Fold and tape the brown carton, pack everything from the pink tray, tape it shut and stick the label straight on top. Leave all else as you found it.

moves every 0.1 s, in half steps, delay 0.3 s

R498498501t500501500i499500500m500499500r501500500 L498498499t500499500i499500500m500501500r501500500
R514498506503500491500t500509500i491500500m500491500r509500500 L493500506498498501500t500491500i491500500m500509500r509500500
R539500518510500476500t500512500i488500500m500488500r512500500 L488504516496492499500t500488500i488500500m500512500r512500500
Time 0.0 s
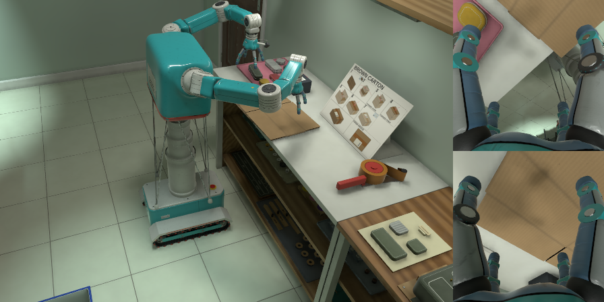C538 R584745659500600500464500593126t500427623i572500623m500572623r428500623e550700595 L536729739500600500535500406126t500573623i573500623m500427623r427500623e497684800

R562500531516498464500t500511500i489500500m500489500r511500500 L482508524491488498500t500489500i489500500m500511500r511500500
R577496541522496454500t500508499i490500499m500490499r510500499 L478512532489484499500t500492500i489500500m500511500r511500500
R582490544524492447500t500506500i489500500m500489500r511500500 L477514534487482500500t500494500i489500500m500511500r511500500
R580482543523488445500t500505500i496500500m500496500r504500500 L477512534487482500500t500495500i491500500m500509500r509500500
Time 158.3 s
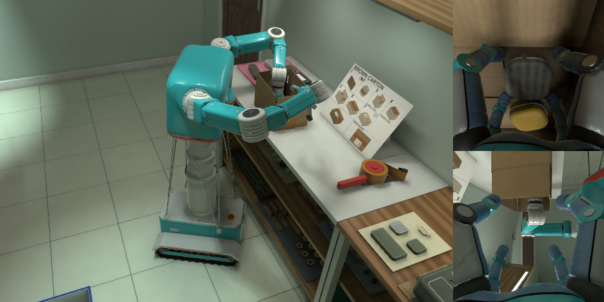C538 R584707610490558581425442532085t500451623i549500623m500549623r451500623e531685525 L568772682500600500457500410075t500544623i544500623m500456623r456500623e568702753

L505380503
L507366504
L512364507
L518374520500504500500
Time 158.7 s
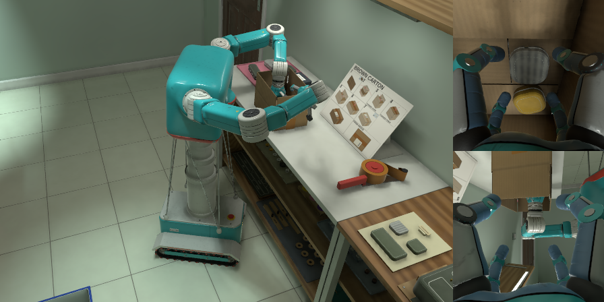C538 R584707610490558581425442532085t500451623i549500623m500549623r451500623e531685525 L569754682500600500457500410076t500545623i544500623m500456623r456500623e566692754

L525388541500512500500
L530422572500526500500
L534468605500538500500
L536500625500546500500e435514582
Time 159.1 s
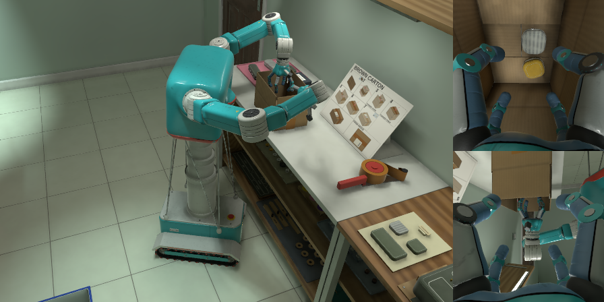C538 R584707610490558581425442532085t500451623i549500623m500549623r451500623e531685524 L573727687500600500453500412076t500545623i544500623m500456623r456500623e560680758

L537508629502548499500
L537504629502548499500
L535502629502550499500
L535500629502550499500
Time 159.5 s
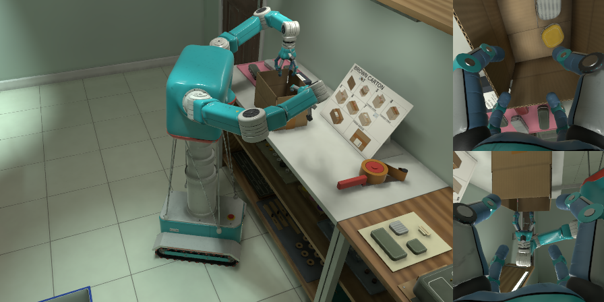C538 R584707610490558581425442532085t500451623i549500623m500549623r451500623e531685525 L582724712500600499428500431076t500545623i544500623m500456623r456500623e547682775

L537498629502550499500
L536512625501548498500
L534536619501546498500
L532558612502544499500
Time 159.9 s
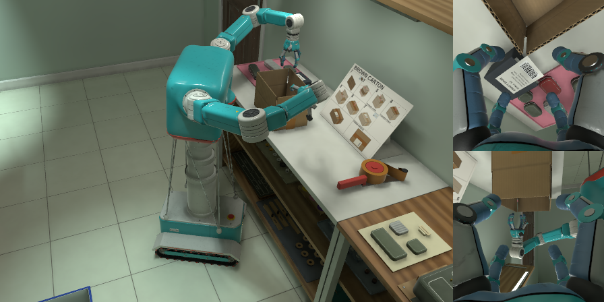C538 R584707610490558581425442532085t500451623i549500623m500549623r451500623e531685525 L589724736500600500409499458076t500545623i544500623m500456623r456500623e534685785

L529572604502540499500
L527580603502538499500e494518508
L526582601502538499500e503518503
L524572585502534499500
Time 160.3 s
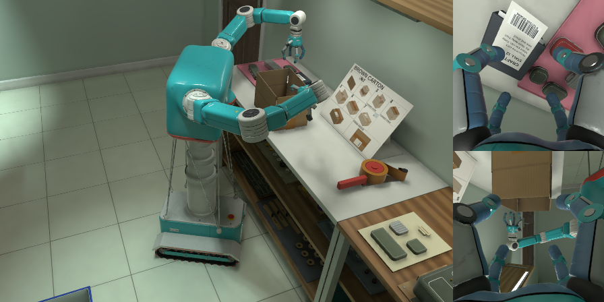C538 R584707610490558581425442532085t500451623i549500623m500549623r451500623e531685525 L598736764500600500400500493076t500545623i544500623m500456623r456500623e529689789

L517552564500526500500
L510530539499516498500
L503510516501506498500
L499500502502502499500
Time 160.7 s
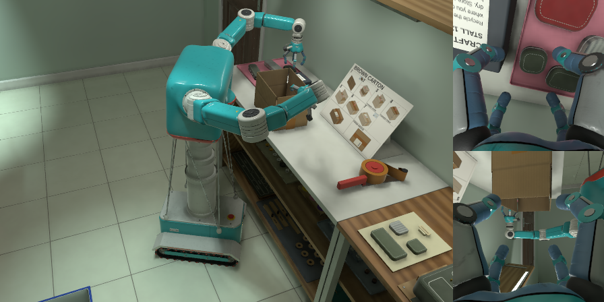C538 R584707610490558581425442532085t500451623i549500623m500549623r451500623e531685525 L603752783499600500402499517076t500545623i544500623m500456623r456500623e531693789

hold
hold
hold
L499510498500504500500
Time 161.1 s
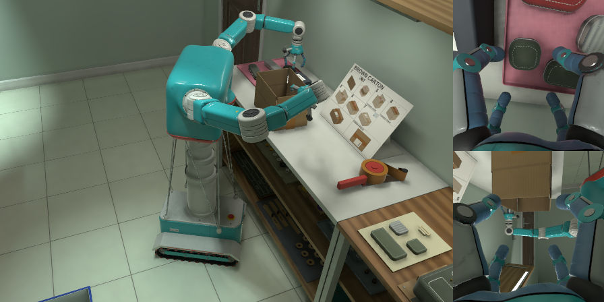C538 R584707610490558581425442532085t500451623i549500623m500549623r451500623e531685525 L604754785500600500402500520076t500545623i544500623m500456623r456500623e531694789

L502524499500506500500
L502536499500508500500
L502544499500510500500
L502546499
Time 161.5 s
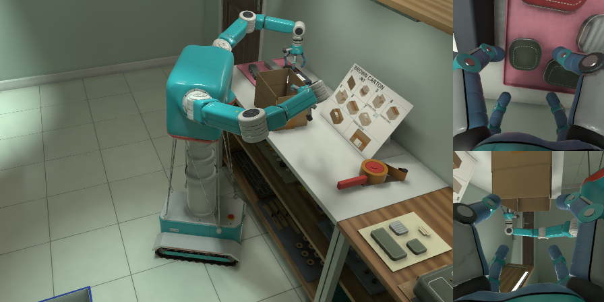C538 R584707610490558581425442532085t500451623i549500623m500549623r451500623e531685525 L604757785500600500403500523076t500545623i544500623m500456623r456500623e532695789

L500546500500504500500
L498534501
L497522503
L495510510
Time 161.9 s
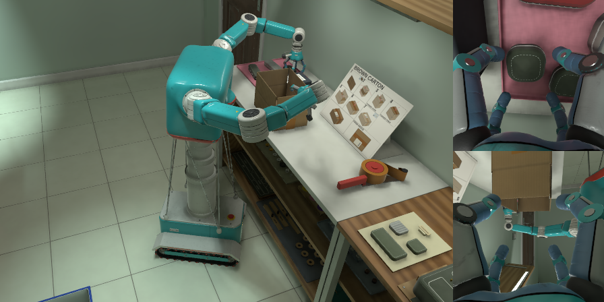C538 R584707610490558581425442532085t500451623i549500623m500549623r451500623e531685525 L605767785500600500404500528076t500545623i544500623m500456623r456500623e533699788

L493504517
L493504512
L497510505r500500501
hold
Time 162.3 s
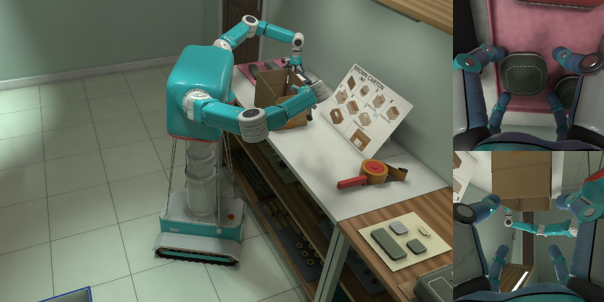C538 R584707610490558581425442532085t500451623i549500623m500549623r451500623e531685525 L604771787500600500404500528076t500545623i544500623m500456623r456500623e533700789

hold
hold
L498498499t500496500i496500500m500504500r504500500
Lt500488500i488500500m500512500r512500500
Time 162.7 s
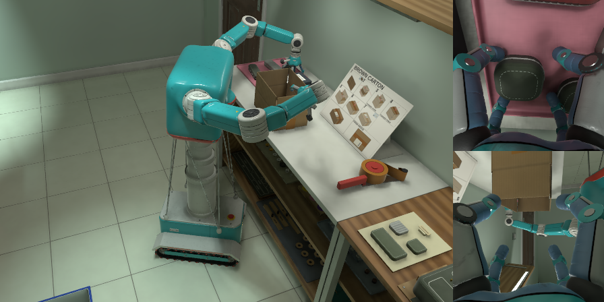C538 R584707610490558581425442532085t500451623i549500623m500549623r451500623e531685525 L604773787500600500404500528076t500545623i544500623m500456623r455500623e533701789

Lt500488500i488500500m500512500
Lt500488500i501500500m500499500r512500500
Lt500501500i498500499m500502499r502500499
Lt500495498i489500497m500512497r509500497
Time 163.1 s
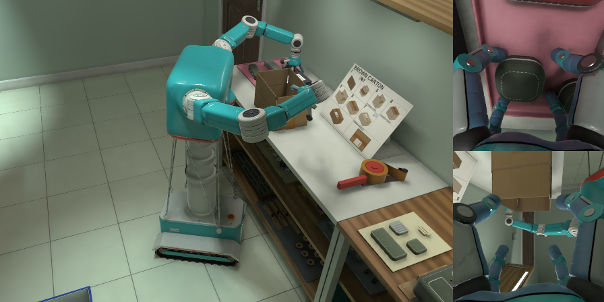C538 R584707610490558581425442532085t500451623i549500623m500549623r451500623e531685525 L604773787500600500404500528063t500537623i539500623m500461623r462500624e533701789

Lt500490496i479500494m500524493r517500494
Lt500486495i477500493m500525492r521500492
L498494501
L498482501i479500494m500523493
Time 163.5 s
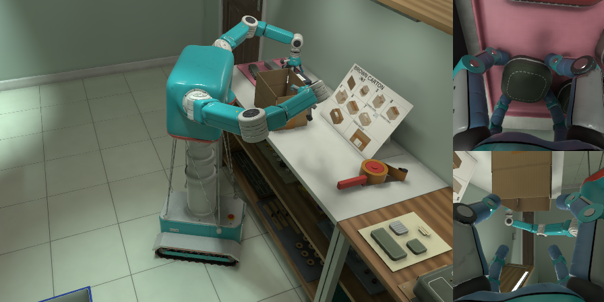C538 R584707610490558581425442532085t500451623i549500623m500549623r451500623e531685525 L604773787500600500404500528056t500533622i536500622m500464623r467500623e533701789

L500468500
L498448501r519499493
L498438501
L498458499
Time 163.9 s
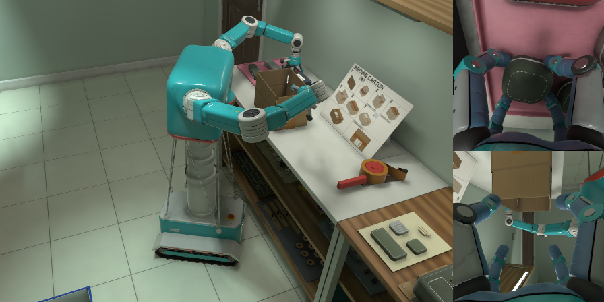C538 R584707610490558581425442532085t500451623i549500623m500549623r451500623e531685525 L604770787500600500404500528055t500532622i535500622m500464623r467500622e533700789

L500484500
hold
L498498501
L497492497
